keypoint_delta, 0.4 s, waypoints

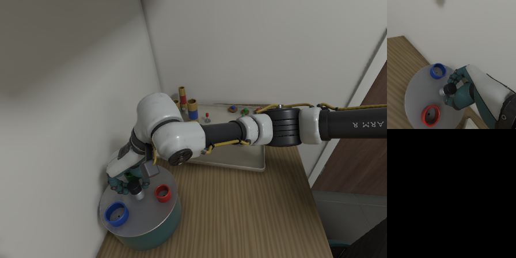R -185 417 265, 1 100 1, -99 1 -10, 32, tips 15 23 124, 24 71 125, 6 71 125, -10 39 63, -22 40 57. Base. Camera 1325, -6 67 74, 100 9 0

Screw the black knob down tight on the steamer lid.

R499499501483500535513500460t500500500i500500500m500500500r500500503l501499503 B500500500
